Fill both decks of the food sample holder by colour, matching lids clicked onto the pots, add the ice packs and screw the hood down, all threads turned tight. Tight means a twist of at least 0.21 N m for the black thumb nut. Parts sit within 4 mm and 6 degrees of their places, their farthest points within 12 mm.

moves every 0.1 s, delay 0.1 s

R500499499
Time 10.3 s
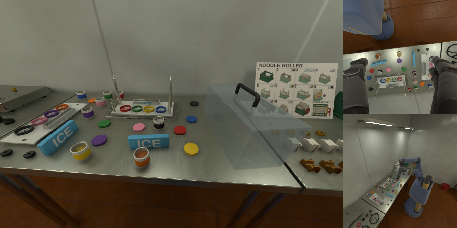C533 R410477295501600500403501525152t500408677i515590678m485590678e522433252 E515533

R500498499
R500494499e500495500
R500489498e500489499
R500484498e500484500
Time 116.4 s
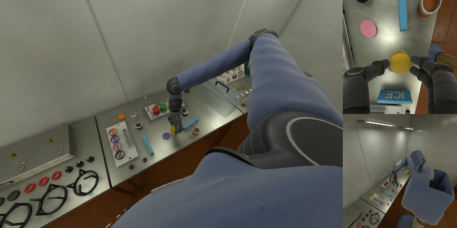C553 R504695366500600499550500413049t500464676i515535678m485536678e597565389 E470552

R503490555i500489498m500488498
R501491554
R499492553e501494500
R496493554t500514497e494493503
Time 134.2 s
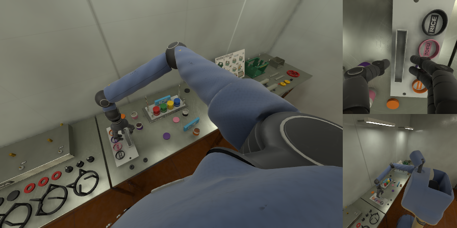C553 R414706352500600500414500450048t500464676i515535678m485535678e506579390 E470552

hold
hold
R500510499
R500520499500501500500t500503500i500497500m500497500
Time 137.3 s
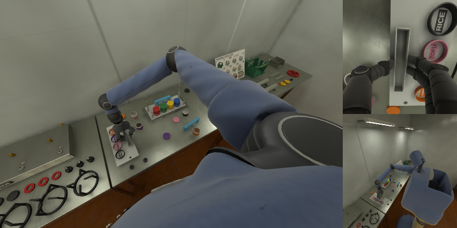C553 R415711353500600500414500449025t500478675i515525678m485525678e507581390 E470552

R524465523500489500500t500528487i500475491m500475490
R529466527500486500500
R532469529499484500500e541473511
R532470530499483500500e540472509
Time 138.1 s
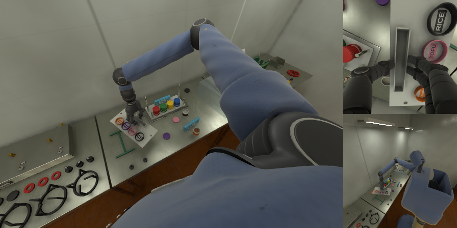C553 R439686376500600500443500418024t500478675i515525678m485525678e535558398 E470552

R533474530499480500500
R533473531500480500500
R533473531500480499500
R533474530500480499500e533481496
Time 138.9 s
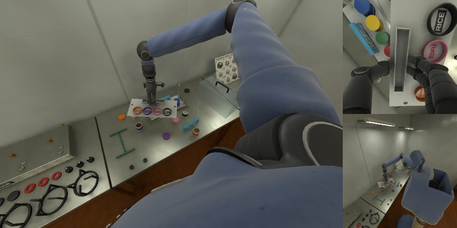C553 R468666404500600500500500400024t500478675i515525678m485525678e568540396 E470552

R534476532500482499500e528487492
R534477532500483500500e526489492
R535479532500484500500e525490492
R535481532500485499500e520494493
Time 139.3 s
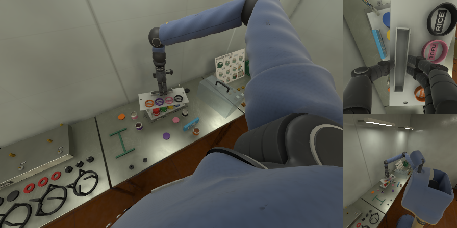C553 R483656418500600500528500404024t500478675i515525678m485525678e581533392 E470552

R532485529500488499500e516495494
R526490524500491499500
R518497517500493499500
R511504508500495499500
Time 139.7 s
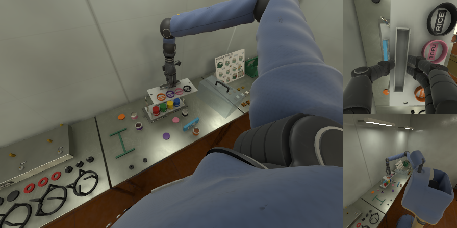C553 R496650432500600500545500411024t500478675i515525678m485525678e590530389 E470552

R504504502
R500500499
hold
hold
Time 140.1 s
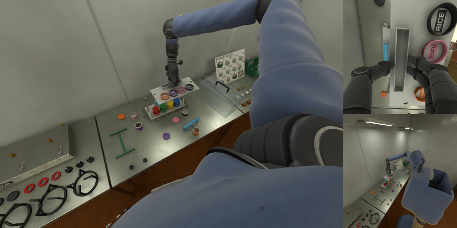C553 R499652434500600500549500413024t500478675i515525678m485525678e591531388 E470552

hold
R492500503498500499500
R483502507t500527488i500475490m500474490
R474505511497500498500
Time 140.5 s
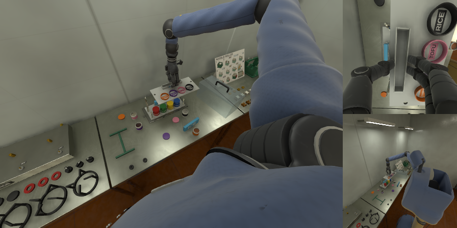C553 R499653435500600500549500413024t500478675i515525678m485525678e589531389 E470552

R471507514496500498500
R469509514497500498500e454505511
R470510514498500498500
R474513512
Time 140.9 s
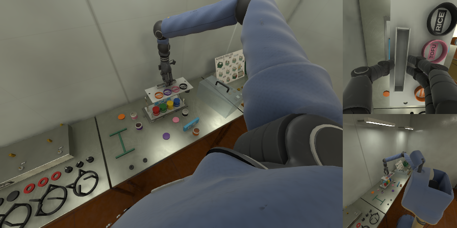C553 R486657441503600495549494413024t500478675i515525678m485524678e572533393 E470552

R479516509
R488514505500500500500
R495512501
R499511499
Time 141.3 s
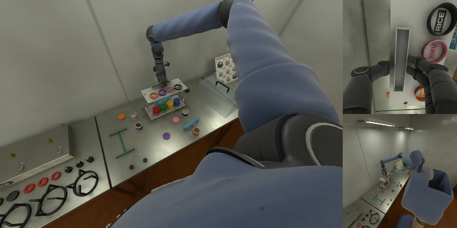C553 R478664446504600493549492413024t500478675i515525678m485524678e560537396 E470552

R500510498
R500509498
R500508498
R500507498
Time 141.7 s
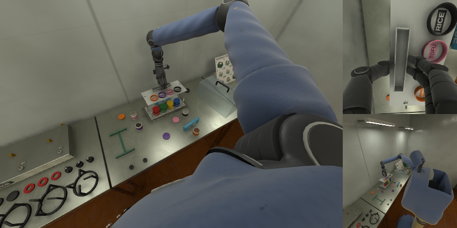C553 R477670446504600494549493413024t500478675i515525678m485524678e559540396 E470552

R500506498
R500506498
R500505498
R499502498
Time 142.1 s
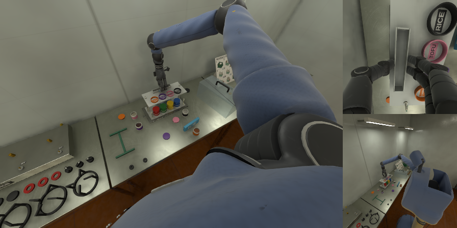C553 R477674446504600494549493413024t500478675i515524678m485524678e558543397 E470552

hold
hold
hold
R500505498499500500500
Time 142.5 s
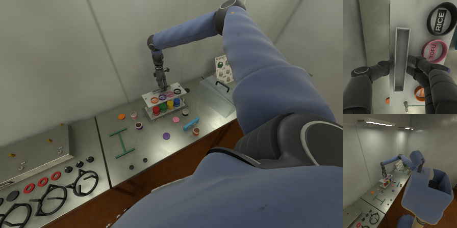C553 R477675446504600494549493413024t500478675i515524678m485524678e558544397 E470552

R500514498
R500519498e492513502
R500519498e492513502
R500519498e492514502
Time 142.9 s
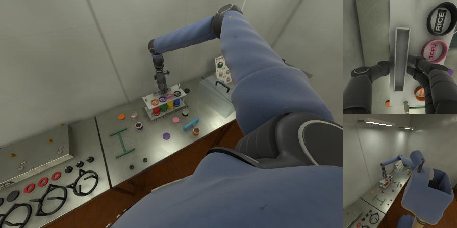C553 R477683446504600493549492413024t500478675i515524678m485524678e557547397 E470552

R500519498e491515502
R500515498
R500511498
R501508498
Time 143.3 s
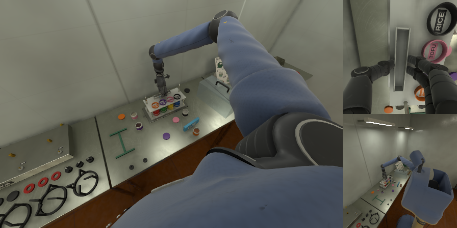C553 R477691446504600493549492413024t500478675i515524678m485524678e555552397 E470552

R501506498
R500503498
hold
R500499498
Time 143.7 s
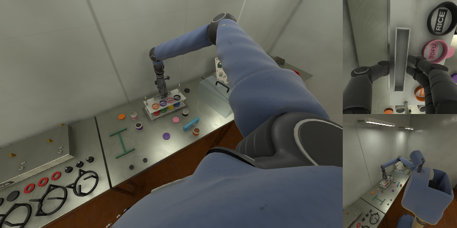C553 R477694446504600493549492413024t500478675i515524678m485524678e554554398 E470552

hold
R500500498t500520492i500480492m500480492
R500499498t500507498i500493498m500493498
R500498498t500499500i500501500m500501500
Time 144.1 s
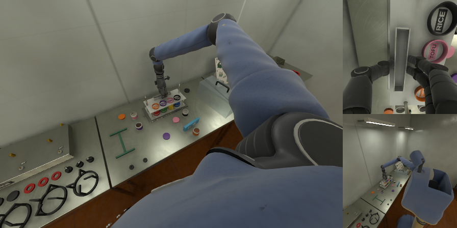C553 R477694446504600493549492413025t500477676i515524678m485524678e554554398 E470552

Rt500498500i500502500m500502500
Rt500498500i500503500m500503500
Rt500496500i500504500m500504500
Rt500489501i500508500m500508500
hold
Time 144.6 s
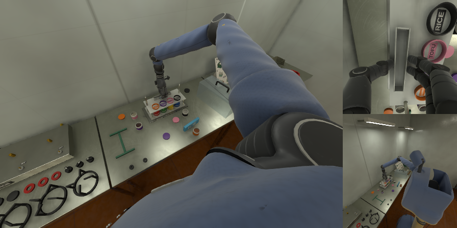C553 R477694446504600493549492413032t500474676i515528678m485528678e554554398 E470552

Rt500491501
Rt500497500
R500496499t500496500i500504500m500504500
R500487498t500490500i500511500m500511500
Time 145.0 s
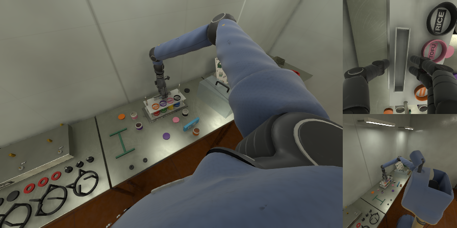C553 R477694446504600493549492413049t500463677i515534678m485534678e554554398 E470552

R500476496t500490500
R501469485501500501500
R503468472
R505477460e521488497
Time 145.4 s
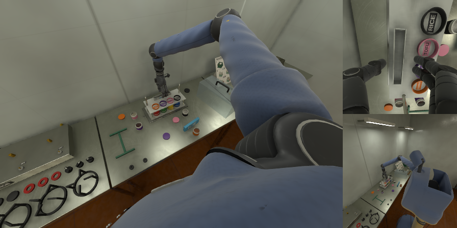C553 R478686443503600494549493413068t500454677i515544678m485544678e559549397 E470552

R505488452500500500500e520494497
R505498448500500500500e520500497
R505503448500500500500e520503497
R506507448500500500500e518507497
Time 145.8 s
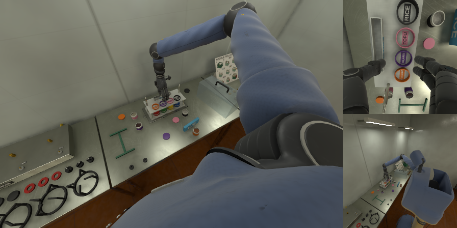C553 R480680425503600495549495413070t500453677i515545678m485545678e569545396 E470552

R506508448500500500500e514508498
R506511449500500501500e512508498
R505513449501500501500e510510498
R506516449e508515499
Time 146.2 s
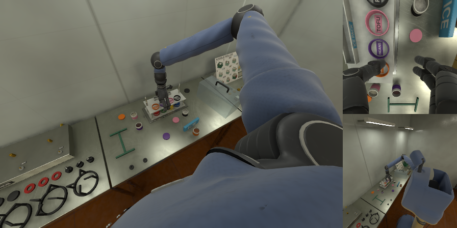C553 R482683406502600496549496413070t500453677i515545678m485545678e576547395 E470552

R505515450e506514500
R505517452500500501500e501514500
R506522453
R505524454501500501500
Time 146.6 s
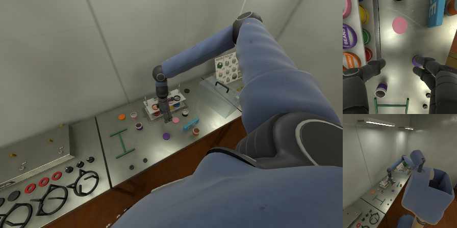C553 R485693382501600498549498413070t500453677i515545678m485545678e577553395 E470552

R505527457
R505531463
R504534470500500500500e493527500
R502530481e493521500
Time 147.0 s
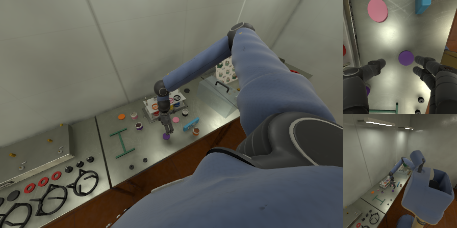C553 R488704365500600499549499413070t500453677i515545678m485545678e575563395 E470552

R500522491
R500511497
hold
hold
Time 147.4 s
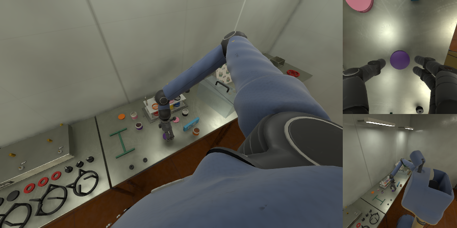C553 R489715360501600499549499413070t500453677i515545678m485545678e572569395 E470552

hold
R499506499501500500500
R499514499m500499500
R499515499t500504500i500497500m500497500
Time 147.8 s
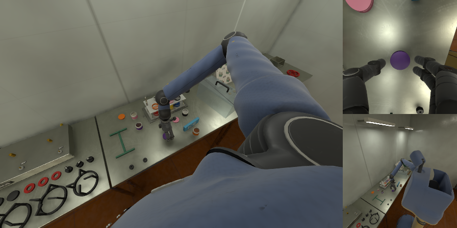C553 R488715360500600499549499413070t500453677i515545678m485545678e571570395 E470552

R499510500t500502500i500498500m500498500
R500504499t500505500i500496500m500496500
R500500498t500499500i500500501m500500499
Rt500499500i500501500m500501500
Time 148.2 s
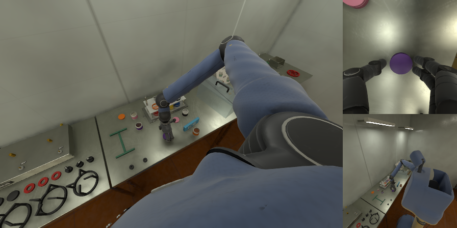C553 R488720360500600500549499413065t500456677i515543678m485543678e571574395 E470552

Ri500501500m500501500
Rt500504500i500496500m500496500
Rt500505500i500495500m500495500
R500499498
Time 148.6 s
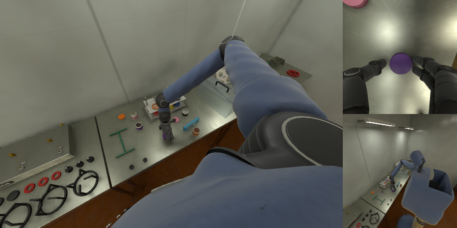C553 R488720360500600500549500413063t500457677i515542678m485542678e570574395 E470552

Rt500505500i500495500m500495500
Rt500505500i500495500m500495500
Rt500505500i500495500m500495500
Rt500500499i500495500m500501500
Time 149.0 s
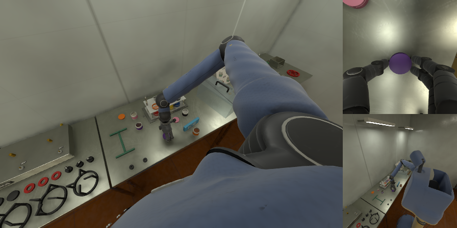C553 R488720360500600500549500413053t500462677i515537678m485537678e571574395 E470552

Rt500502500i500499500m500499500
Rt500505499i500497499m500497499
Rt500509498i500496499m500494499
Rt500509498i500495499
Ri500494499m500494499
hold
R498493499
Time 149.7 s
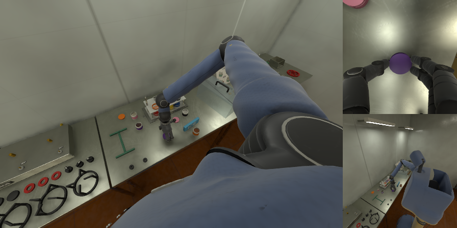C553 R488720360500600500549500413051t500463676i515535678m485537678e571574395 E470552

R495483500
R485474504e493484503
R470470509500500500500e479481505
R459472512e469482506
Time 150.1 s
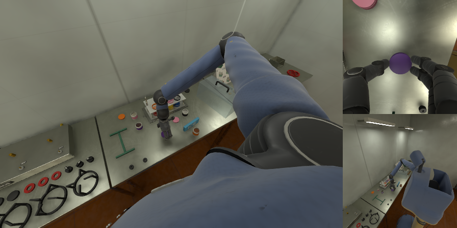C553 R484713361500600500549500413051t500463676i515535678m485537678e569570396 E470552

R454475515
R453478515
R453479515
R452481514
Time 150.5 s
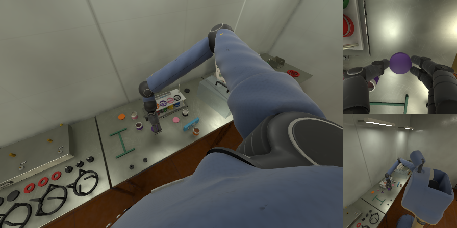C553 R465703368500600500549499413051t500463676i515535678m485537678e555563398 E470552

R451482514e461491500
R452485514e461491499
R452488515e461496498
R461496512e469502497
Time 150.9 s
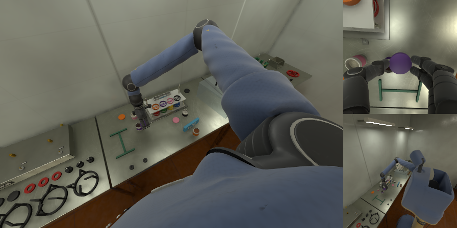C553 R444696375501600499549499413051t500463676i515535678m485537678e537559398 E470552

R473503508
R485506504501500501500
hold
hold
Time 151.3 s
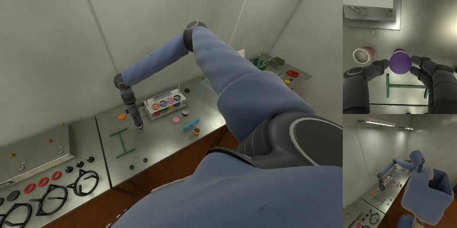C553 R434698378501600499549499413051t500463676i515535678m485537678e527560397 E470552

hold
hold
R498508498
R497515498
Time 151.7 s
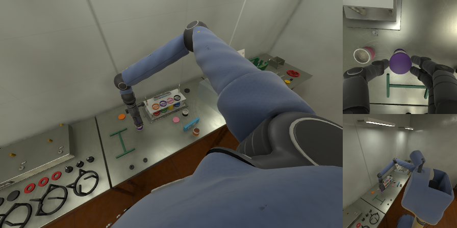C553 R433698378500600500549500413051t500463676i515535678m485537678e526561397 E470552

R499517498
R500515498
R500509498
hold
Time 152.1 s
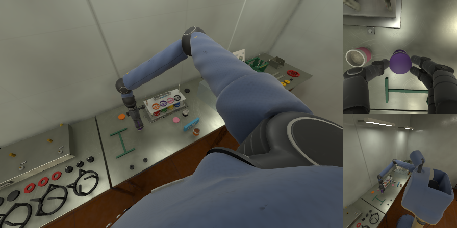C553 R433706378500600500549500413051t500463676i515535678m485537678e525566396 E470552

R500498499
hold
R500499499
R500502499
R500506499
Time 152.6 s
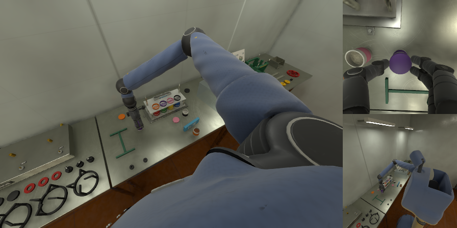C553 R433706378500600500549500413051t500463676i515535678m485537678e525566396 E470552

R500507499
R500506498
R500503498
hold
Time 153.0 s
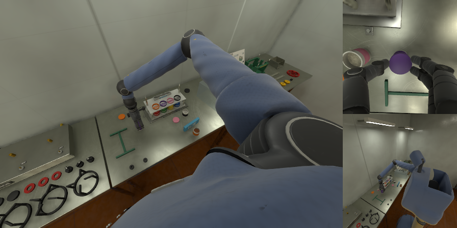C553 R433709378500600500549500413051t500463676i515535678m485537678e525568396 E470552

hold
Rt500515497i500488498m500488498
R500503498t500526492i500480495m500479495
Rt500532489i500475493m500475493
R501504498
R501505498i500475493m500475493
R501506498
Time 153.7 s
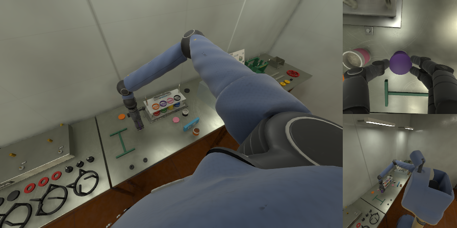C553 R433709379500600500549500413048t500464676i515534677m485536677e524568396 E470552

R500507499
R500508498
R501509498
R501510499
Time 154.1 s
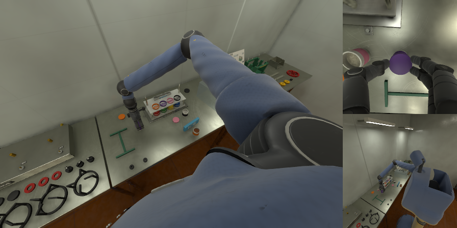C553 R433710379500600500549500413048t500464676i515534677m485536677e524569396 E470552

hold
R501510498
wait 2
R501498498t500527492i500479495m500479496e499498500
R501485499t500523493i500482496m500482496e504487502
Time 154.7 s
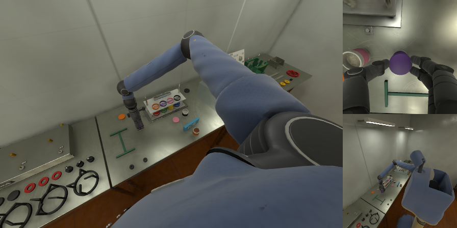C553 R433710379500600500549500413048t500464676i515534677m485536677e524569397 E470552

R502467501t500521494i500484496m500484496
R505450503t500519496i500485497m500485497
R512445508t500517496i500486497m500486497
R519451515t500517496i500487497m500487497
